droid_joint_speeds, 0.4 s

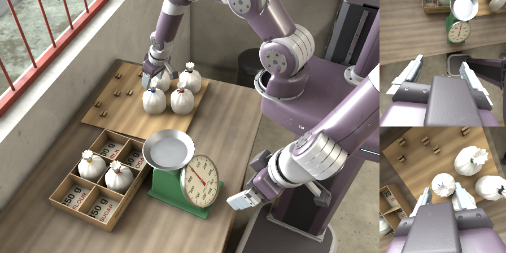R joints 101 45 38 75 2 4 -2, -33 -660 953, -6 -31 -95, -98 19 0, 60. L joints -33 31 3 98 40 44 -97, 390 -147 1198, -10 -46 -88, -98 21 0, 94. Torso joints 884. Base. Camera 819 -62 1862, -59 -31 -75, -46 89 -1

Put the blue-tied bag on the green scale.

[0.00, 0.18, -0.01, -0.12, -0.03, -0.03, 0.03, 0.91, 0.00, 0.00, 0.00, 0.00, 0.00, 0.00, -0.01, 0.00, 0.000, 0.000, 0.000, 0.000]
